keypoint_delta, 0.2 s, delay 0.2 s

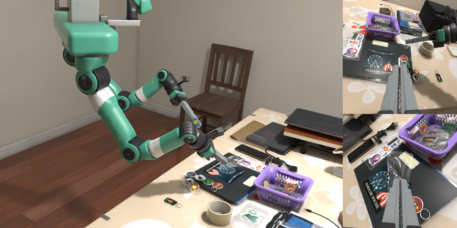R 252 702 1289, 65 64 41, 18 39 -90, 2. L 134 608 1485, 54 50 -67, -57 -36 -73, 2. Base. Camera 831, 2 37 93, 100 -6 0

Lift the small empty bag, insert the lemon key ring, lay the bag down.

R448474572537460489514485500 L500500500503501504498498497 B500500500
